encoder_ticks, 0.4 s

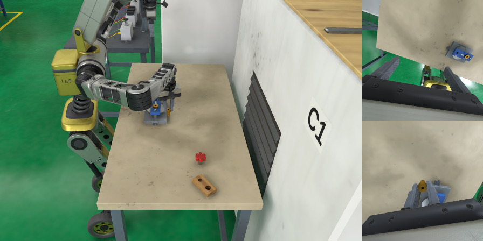R joints 106 49 -104 116 -82 84 -39, 391 -181 977, 0 0 -100, -97 -25 0, 21. L joints 143 54 -107 104 -53 109 -128, 349 250 1207, 0 0 -100, 0 -100 0, 110. Torso joints 409. Base. Camera 244 -1372 1820, 14 78 -60, 99 -16 2
3250,2602,863,3368,1119,3000,1606,21,3675,2661,835,3230,1440,3284,588,110,409,0,0,2048

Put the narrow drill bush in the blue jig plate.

3242,2412,888,3359,1137,2970,1783,0,3674,2662,835,3232,1439,3283,588,110,410,0,0,2048
